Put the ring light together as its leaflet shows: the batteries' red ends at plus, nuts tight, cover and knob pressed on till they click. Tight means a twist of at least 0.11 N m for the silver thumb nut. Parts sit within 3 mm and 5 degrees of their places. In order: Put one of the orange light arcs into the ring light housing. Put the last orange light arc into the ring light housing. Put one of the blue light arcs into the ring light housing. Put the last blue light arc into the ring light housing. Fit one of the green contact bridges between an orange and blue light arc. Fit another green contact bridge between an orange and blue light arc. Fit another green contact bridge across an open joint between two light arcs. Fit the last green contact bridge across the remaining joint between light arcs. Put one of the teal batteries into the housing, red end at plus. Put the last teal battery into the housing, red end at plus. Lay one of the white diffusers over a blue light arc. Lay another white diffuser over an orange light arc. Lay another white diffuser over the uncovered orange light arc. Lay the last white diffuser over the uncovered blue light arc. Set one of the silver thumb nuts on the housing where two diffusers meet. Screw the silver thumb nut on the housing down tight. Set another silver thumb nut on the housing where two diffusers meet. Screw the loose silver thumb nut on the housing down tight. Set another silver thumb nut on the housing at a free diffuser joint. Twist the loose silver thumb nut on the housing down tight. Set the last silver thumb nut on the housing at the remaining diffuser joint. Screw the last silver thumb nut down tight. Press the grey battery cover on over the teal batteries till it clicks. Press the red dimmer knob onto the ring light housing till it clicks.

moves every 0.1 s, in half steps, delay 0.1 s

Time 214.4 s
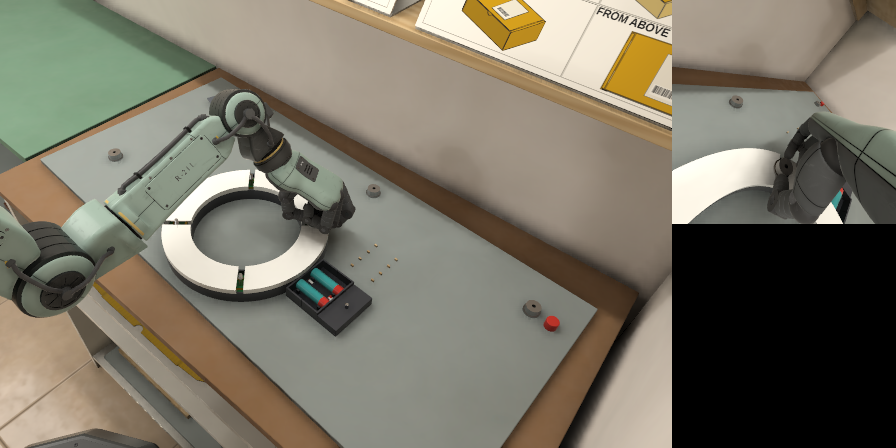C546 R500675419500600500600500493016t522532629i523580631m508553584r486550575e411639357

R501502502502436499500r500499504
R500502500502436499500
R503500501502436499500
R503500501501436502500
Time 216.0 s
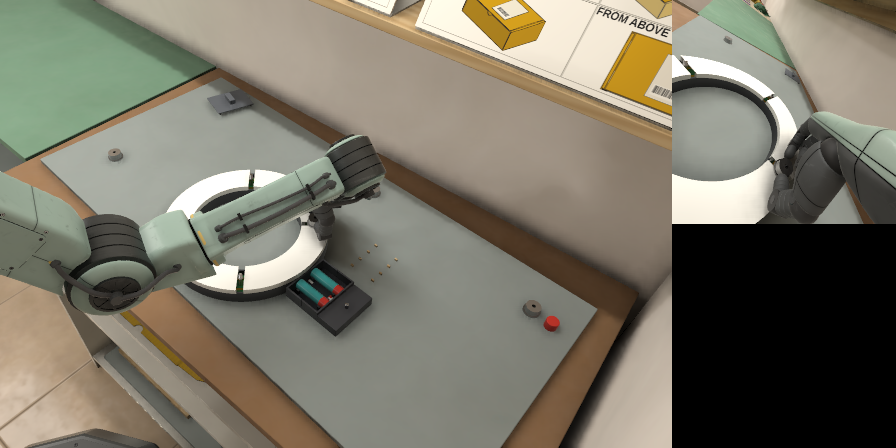C546 R501675421501600500468500595015t522532629i523580631m508552589r486548580e438627356

R496498501499432503500
R496498501499434503500
R498498501498438501500
R498498501500440500500
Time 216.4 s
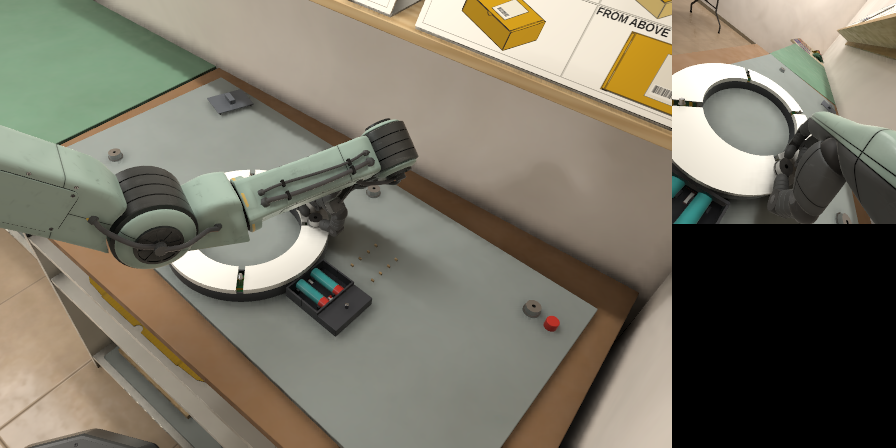C546 R500675421500600500421500562015t522532629i523580631m508552589r486548580e453610367

R498498501500448500500
R498498501500462500500
R498498501498476501500
hold
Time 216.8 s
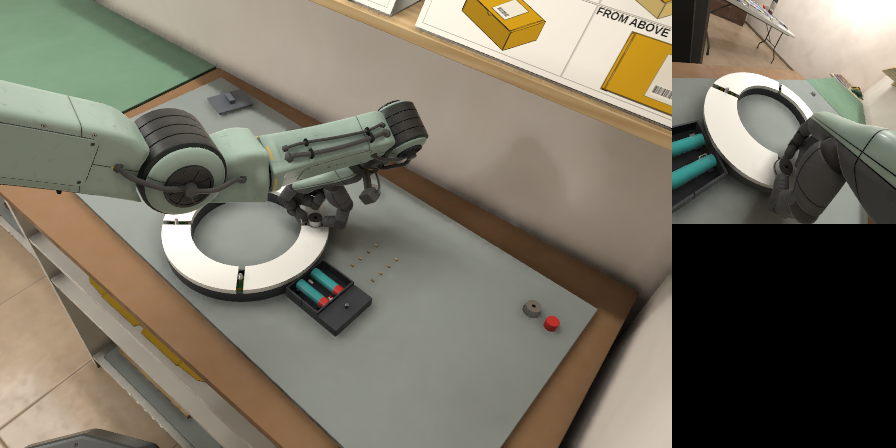C546 R500675421500600501405500530015t522532629i523580631m508552589r487548580e459598374

hold
hold
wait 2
Rt500503500i500496500
R500500500500502500500t500505500i501495500
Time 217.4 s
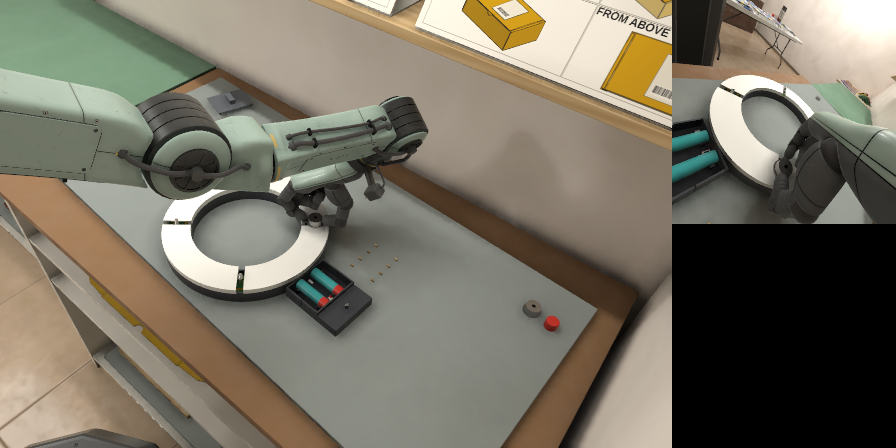C546 R500675421500600500404500529015t522532629i523580631m508552589r487548580e459597375

R500500500500504500500t500503500i501495500
R500500500500504500500t500499500i501495500
R500500500500504500500i500499499
R500500500501506497500t501504498i501496498m500500499r500500499
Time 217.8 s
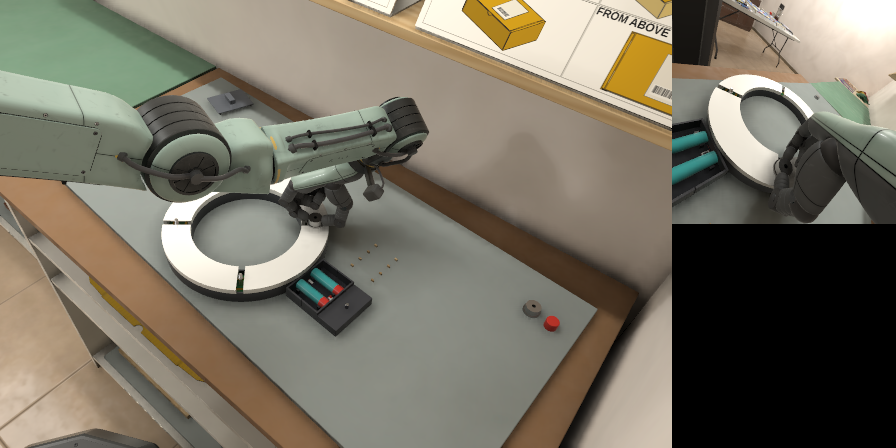C546 R500675421499600500405500531011t522533629i524575631m508552589r486548580e459599374

R502500499502520499500t501509496i501493496m500500496r500500496
R502500499500536500500i501492496
R502500499500550500500t501506498i501493497m500500496r500500496
R502500499500560500500t501507497i501492496m500500496r500500497
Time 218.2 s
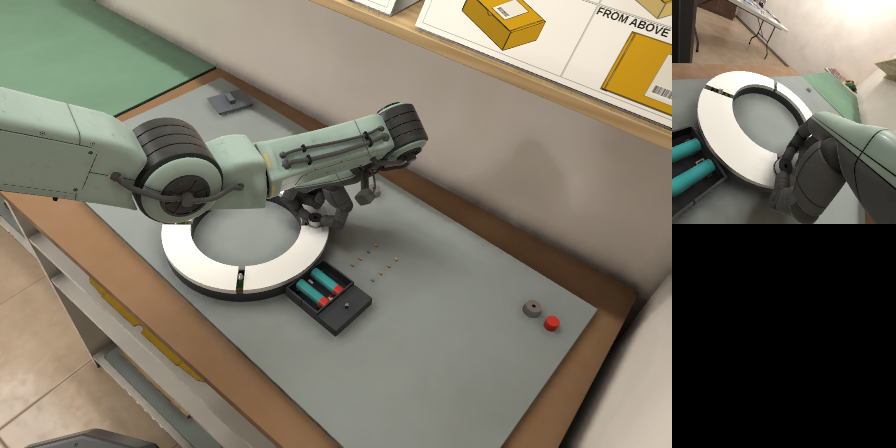C546 R500675421500600500413500550009t522535628i524574630m508552585r487548576e454609368

R502500499500564500500t501508497i502491496m500500496r500500497
R500500500500566500500m500500496r500501497
R499500498502566499500m500500496r500501497
R499500498502566499500m500500496r500501497
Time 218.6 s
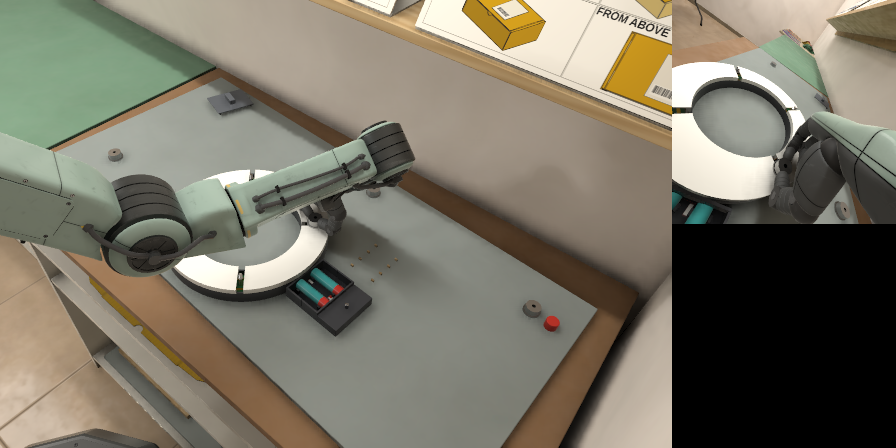C546 R501675421500600500448500585008t522536629i524574630m508552580r486549572e443623359

R499500498500568500500
R499502498500568500500m500501498r500501498
R499500498499566498500
R497500499499566498500
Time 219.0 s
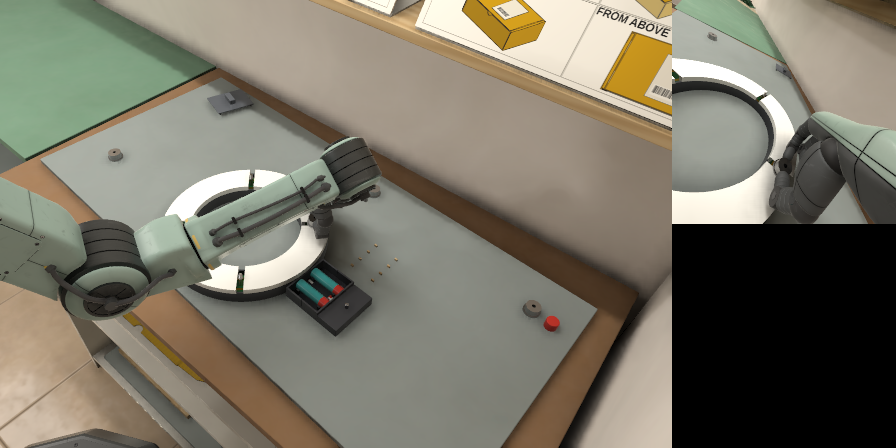C546 R501675421499600500497500600009t522536629i524574630m508553576r486550569e430633353

R497502499499566498500m500501499r500501499
R497502499499566498500
R497502499499566498500
R497500499499566498500
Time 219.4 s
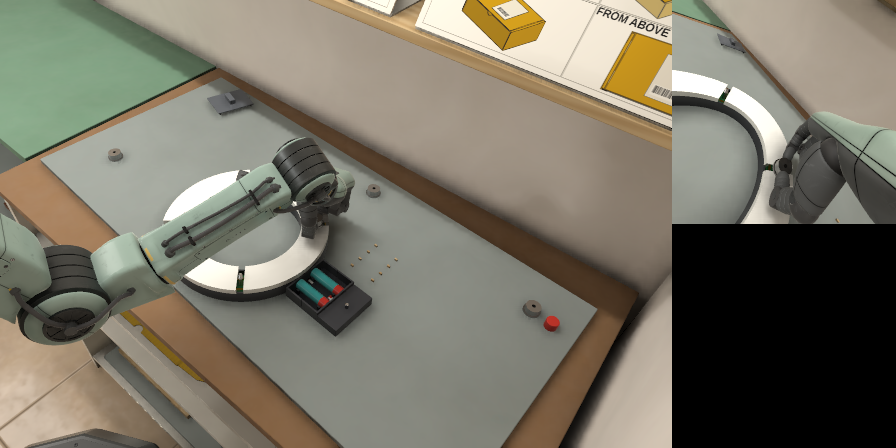C546 R501675420500600500541500591009t522536629i524574630m508554576r486551568e420638350

R498500501499564498500
R498502501498564501500
R498500501498564501500
R498500501497562499500
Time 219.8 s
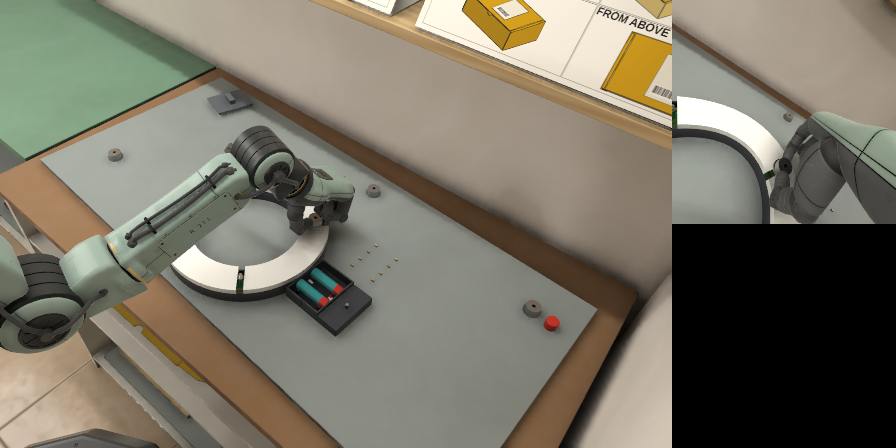C546 R501675419499600501584500554009t522536629i524574631m508554575r486551568e411641350

R496502501497564499500
R496500501497566499500
R496500501497566499500
R497502503498566501500
